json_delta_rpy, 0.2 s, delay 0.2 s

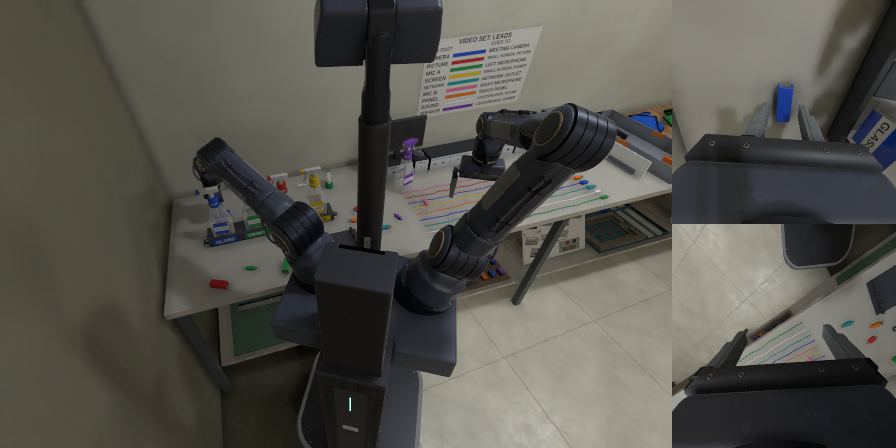R 332 -251 319, 0 0 -100, 0 100 0, 110. L 398 685 43, 0 0 -100, -81 -59 0, 41. Base. Camera -536 -69 970, 70 20 -69, 24 -97 -3

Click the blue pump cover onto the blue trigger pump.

{"left": {"position": {"x": 0.5, "y": -0.2, "z": -5.7}, "grip": 0.24}}
